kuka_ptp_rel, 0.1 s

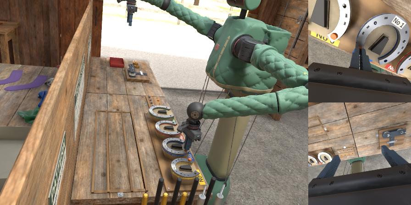R joints 111 51 -95 103 -75 98 -128, 755 -268 1370, 0 0 -100, 0 -100 0, 110. L joints 90 92 -116 117 -103 67 -138, 512 604 945, 0 0 -100, 25 -97 0, 4. Torso joints 827. Base. Camera 977 1530 1664, -24 -86 -44, -97 19 15

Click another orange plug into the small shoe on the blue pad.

L: PTP_REL {A1 -0.17, A2 -0.09, A3 -0.08, A4 -0.06, A5 -0.09, A6 -0.23, A7 0.07}
L: GRIP(7.2)
